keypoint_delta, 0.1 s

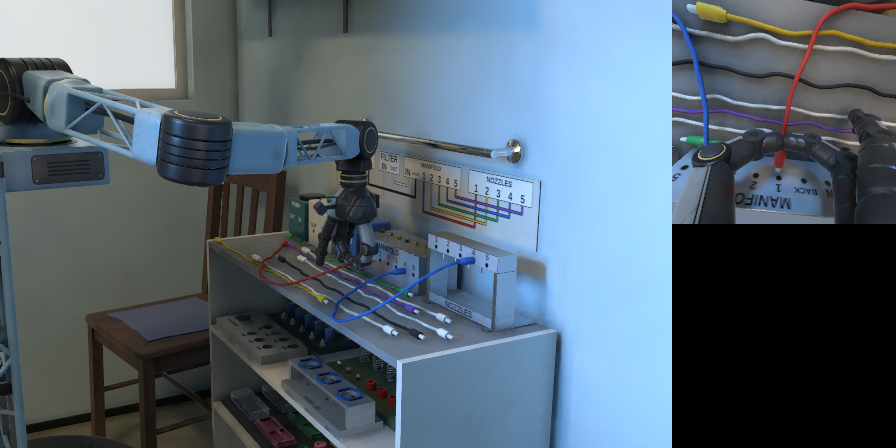R 41 450 1678, 1 100 0, -55 0 84, 0, tips 0 -11 158, 30 93 178, 0 7 160, -30 92 178. Camera 491, 0 21 98, 100 0 0

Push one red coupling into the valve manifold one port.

R500500501503500496498500504t500509495i500499500m500486491r500500499
